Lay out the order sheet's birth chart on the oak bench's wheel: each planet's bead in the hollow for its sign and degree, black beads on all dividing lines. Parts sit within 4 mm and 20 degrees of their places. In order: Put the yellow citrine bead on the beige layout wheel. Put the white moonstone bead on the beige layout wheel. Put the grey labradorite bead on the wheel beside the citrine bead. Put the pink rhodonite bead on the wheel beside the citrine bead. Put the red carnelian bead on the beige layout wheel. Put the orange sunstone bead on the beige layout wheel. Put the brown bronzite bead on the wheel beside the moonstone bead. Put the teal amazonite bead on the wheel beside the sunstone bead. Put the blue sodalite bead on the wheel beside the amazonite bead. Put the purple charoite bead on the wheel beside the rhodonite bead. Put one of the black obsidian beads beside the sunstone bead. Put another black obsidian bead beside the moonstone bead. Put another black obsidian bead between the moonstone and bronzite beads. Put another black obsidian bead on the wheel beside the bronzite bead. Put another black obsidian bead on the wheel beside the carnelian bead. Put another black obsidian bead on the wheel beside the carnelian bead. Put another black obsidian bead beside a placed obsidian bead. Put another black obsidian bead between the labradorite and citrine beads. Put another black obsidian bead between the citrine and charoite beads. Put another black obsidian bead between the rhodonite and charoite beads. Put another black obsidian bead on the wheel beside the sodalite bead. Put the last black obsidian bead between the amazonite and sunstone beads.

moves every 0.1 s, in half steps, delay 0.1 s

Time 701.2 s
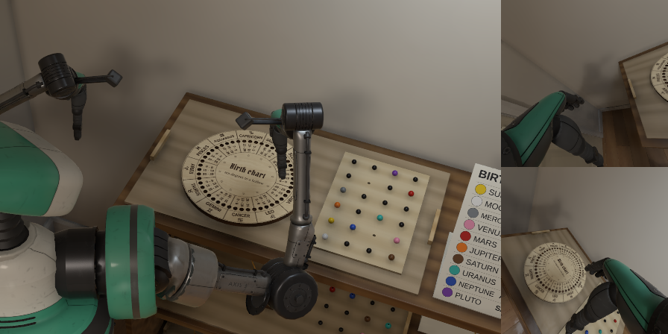C546 R530795543501600499493501600096t515488623i521606624m504606625r487607622l472604602e532816474 L426794566500600500507500400096t515512623i521394624m504394625r487393622l472396602e355789528

hold
B501498496
B503494487
B506487474
B509481460
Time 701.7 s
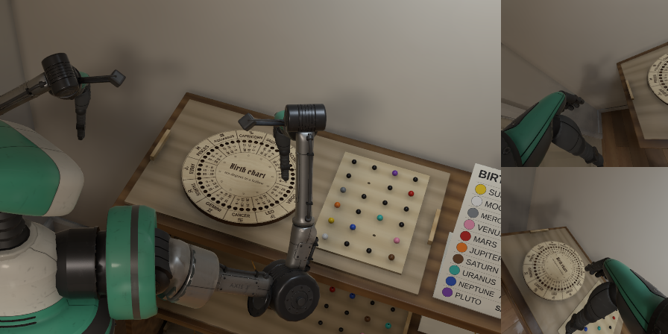C546 R533795541501600499495501600096t515488623i521606624m504606625r487607622l472604602e534816473 L429794566500600500505500400096t515512623i521394624m504394625r487393622l472396602e357789529

B511474448
B513469437
B515465429
B516463422
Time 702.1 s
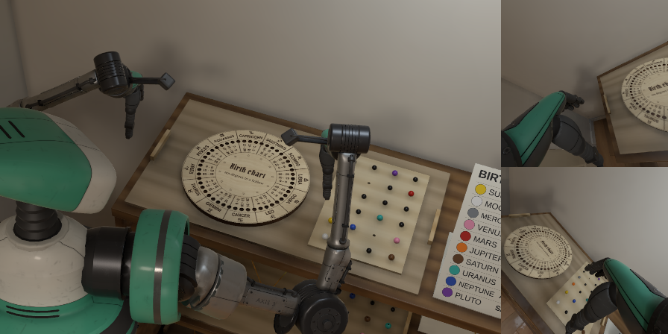C546 R557795528501600499510501599096t515488623i521606624m504606625r487607622l472604602e546816462 L459794568500600500490500401096t515512623i521394624m504394625r487393622l472396602e378789541

B516460418
B516459417
L502498496 B516460419
B515463424
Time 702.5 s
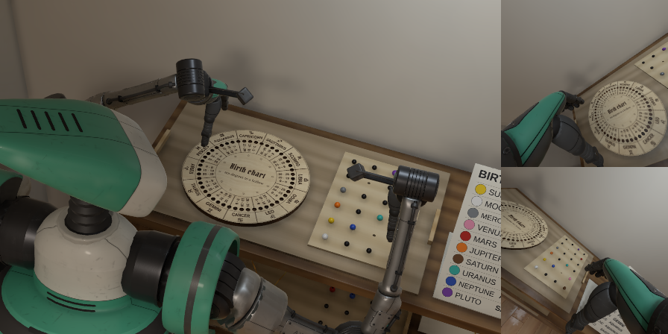C546 R588795501500600499532501595096t515488623i521606624m504606625r487607622l472604602e562816439 L501794562499600500468499405096t515512623i521394624m504394625r487393622l472396602e416789553

B514466430
B513471439
B511476450
B508482462
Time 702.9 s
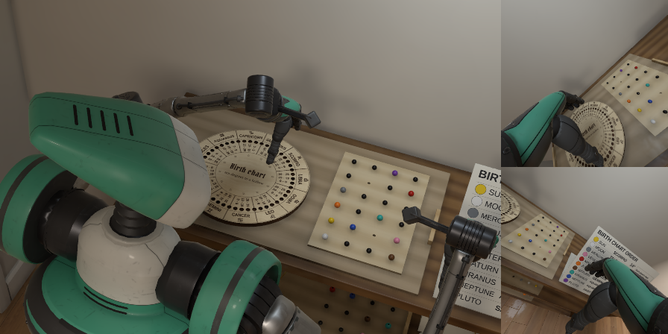C546 R609796473500600499549501587096t515488623i521606624m504606625r487607622l472604602e572816416 L535794549499600500451499413096t515512623i521394624m504394625r487393622l472396602e451788557

B505488476
hold
hold
hold
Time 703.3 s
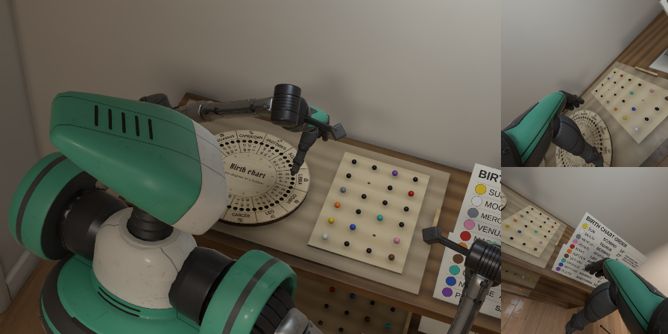C546 R615796463500600499554501584096t515488623i521606624m504606625r487607622l472604602e575816407 L545794544499600500446500416096t515512623i521394624m504394625r487393622l472396602e465788557

hold
hold
hold
hold
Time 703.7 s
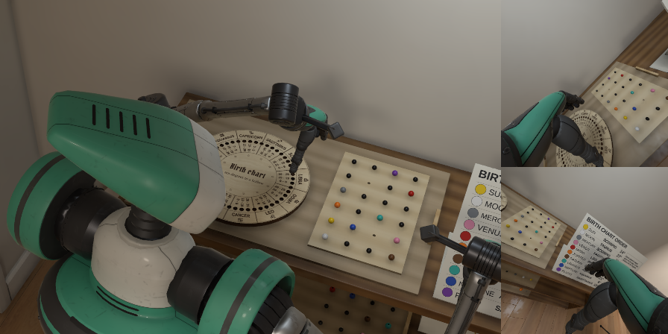C546 R614795464500600499554501584096t515488623i521606624m504606625r487607622l472604602e574816407 L544794544499600500446500416096t515512623i521394624m504394625r487393622l472396602e464789557

hold
E503500
E520500
E550500
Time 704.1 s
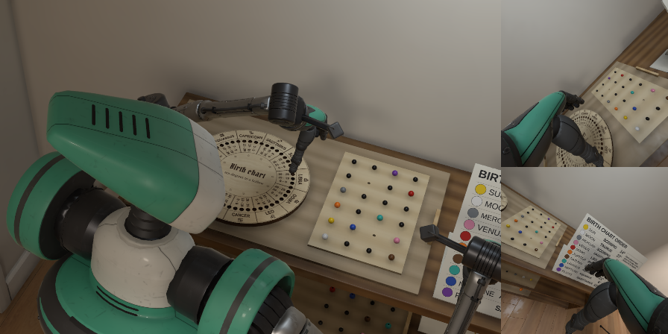C546 R614795464500600499554501584096t515488623i521606624m504606625r487607622l472604602e574816407 L544794544499600500446500416096t515512623i521394624m504394625r487393622l472396602e464789557

E586500
E616501
E633501
E632501
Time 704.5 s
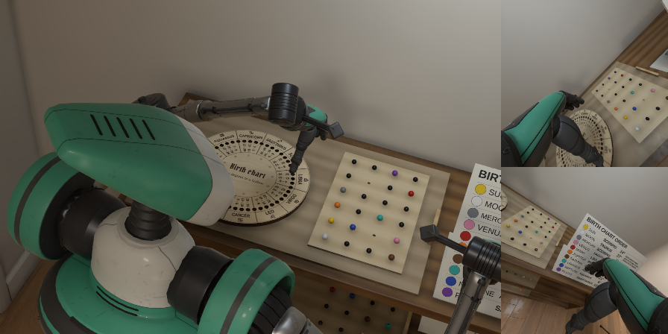C546 R614795464500600499554501584096t515488623i521606624m504606625r487607622l472604602e574816407 L544794544499600500446500416096t515512623i521394624m504394625r487393622l472396602e464789557

E615501
E582500
hold
hold
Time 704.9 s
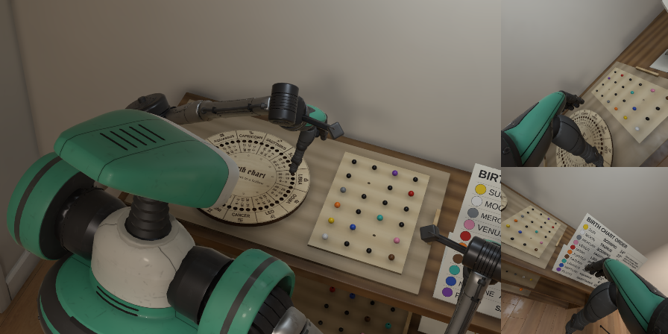C546 R614795464500600499554501584096t515488623i521606624m504606625r487607622l472604602e574816407 L544794544499600500446500416096t515512623i521394624m504394625r487393622l472396602e464789557

hold
hold
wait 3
Rm500499500
Ri498500500m500485500r500492501l500499501
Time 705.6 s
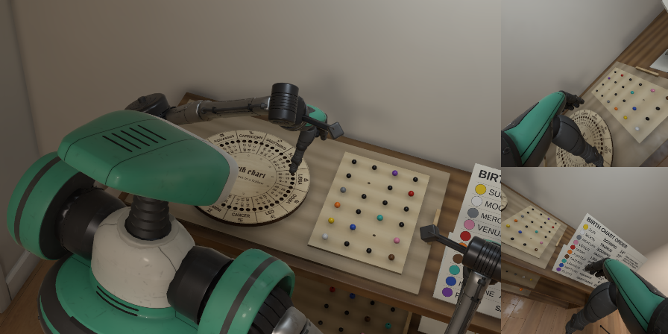C546 R614795464500600499554501584096t515488623i521606624m504606625r487607622l472604602e574816407 L544794544499600500446500416096t515512623i521394624m504394625r487393622l472396602e464789557

Ri496500500m500453485r500462496l502480507
Ri495500500m501444465r502437471l505448499
Ri496500500m502456453r502445450l507437472
Rm502481463r502471450l505456452
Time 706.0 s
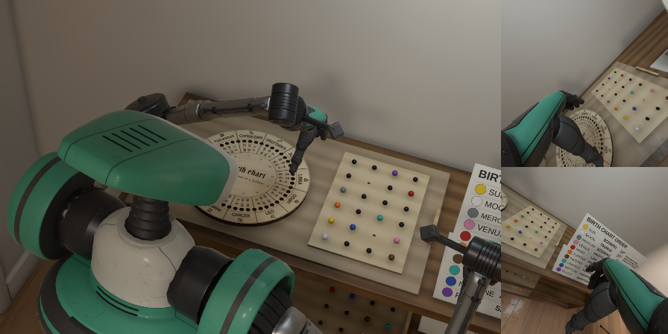C546 R614795464500600499554501584077t515488623i517605624m505554603r488555608l475568608e574816407 L544794544499600500446500416096t515512623i521394624m504394625r487393622l472396602e464789557

Rr501494474l502485459
Rl500500480
Rr501500498
R496500505t500505501i500490501m500500499r500501496l501500498 L492498503
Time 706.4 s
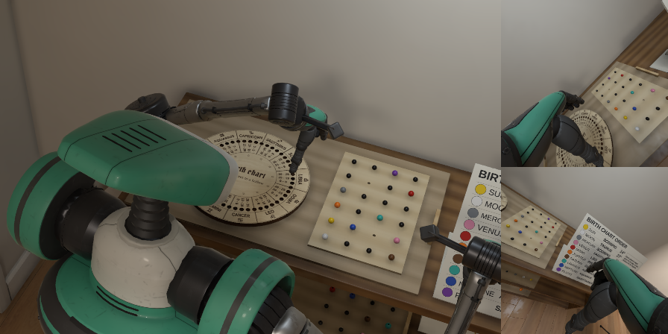C546 R614795464500600499554501584072t515488623i515605624m506544575r490540570l478539561e574816407 L544794544499600500446500416096t515512623i521394624m504394625r487393622l472396602e464789557

R490502514500502500500t500511502i500484501e498496494 L481498508e479490515
R481508528t500511501i500484497e497496492 L462496519e456478528
R472514544500504500500t500511500i500487489 L443492527e434470539
R462524561500506500500t500510495i501488483 L423490537e413466544
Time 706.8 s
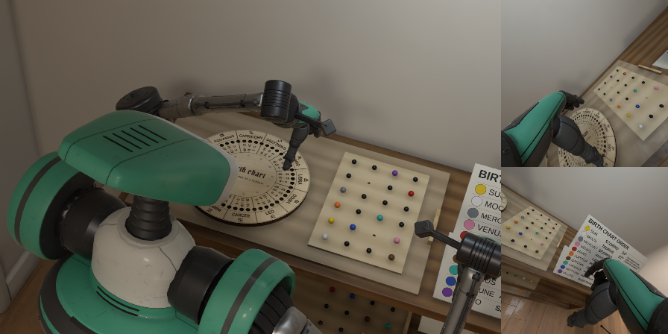C546 R612797468500600499555501584052t515498625i515588623m506544574r490540566l479539560e574815406 L539794547499600500446500416096t515512623i521394624m504394625r487393622l472396602e460787559

R454532574500508500500t500511488i501490486 L407488545e392458544
R448538583500508500500t501512483i501490493 L398486550e373448538
R448542586501508502500t501510486i501490498 L394486550e366448525
R446544584503508500500t501511492i500495500 L395484549e363448510
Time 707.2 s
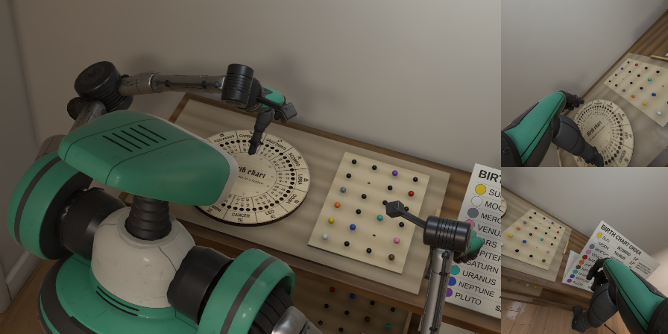C546 R602803483500600498559501581031t516513611i517574608m506544574r490540566l479539560e575815407 L521792556500600500446500416096t515512623i521394624m504394625r487393622l472396602e440779568

R446546584503508500500t501511497i501495500 L396486551e368468500
R448546586502508499500t500505499i500497500 L398486550e377490491
R449548584502508499500t500502500 L398488550
R451546580502508499500 L404488548
